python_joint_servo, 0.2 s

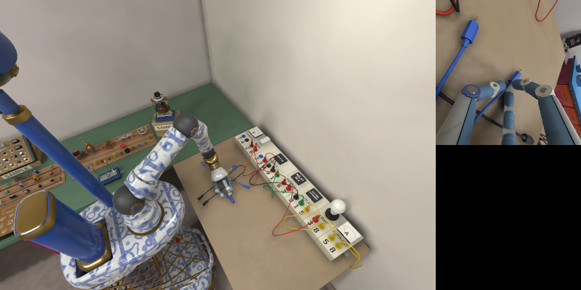R joints -15 60 11 107 -65 62 -130, 446 -12 17, 2 -75 -66, -87 -34 36, 15, tips 0 -14 145, 15 8 147, -13 9 146. Torso joints 587. Base. Camera 235 -506 1052, 24 60 -76, 88 -47 -10
arm.servo_j([-0.267, 1.043, 0.192, 1.869, -1.138, 1.088, -2.271])
arm.gripper.move(0.015)
arm.move_thumb(0.000, -0.014, 0.145)
arm.move_index(0.015, 0.008, 0.147)
arm.move_middle(-0.013, 0.009, 0.146)
torso.move(0.587)
base.move(0.000, 0.000, 0.000)

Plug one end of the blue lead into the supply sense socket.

arm.servo_j([-0.266, 1.049, 0.191, 1.867, -1.139, 1.083, -2.271])
arm.gripper.move(0.009)
arm.move_thumb(0.000, -0.012, 0.146)
arm.move_index(0.011, 0.006, 0.147)
arm.move_middle(-0.010, 0.006, 0.146)
